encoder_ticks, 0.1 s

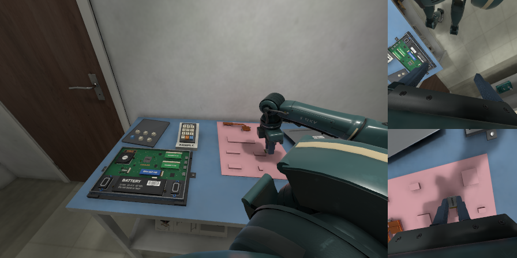R joints 102 112 -104 115 -106 100 138, 215 -567 51, -18 -19 -96, -70 71 -1, 20. L joints 157 36 -112 99 145 -104 59, 316 157 400, 0 0 -100, 0 100 0, 110. Torso joints 327. Base. Head -40 35. Camera 96 -56 451, 62 -52 -58, -64 -77 0
3203,3327,869,3356,843,3190,3613,20,3840,2460,771,3175,3694,867,2717,110,327,0,0,2048,1594,2452

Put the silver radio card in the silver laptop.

3188,3266,887,3420,846,3179,3536,10,3839,2460,771,3175,3694,867,2717,110,327,0,0,2048,1594,2452
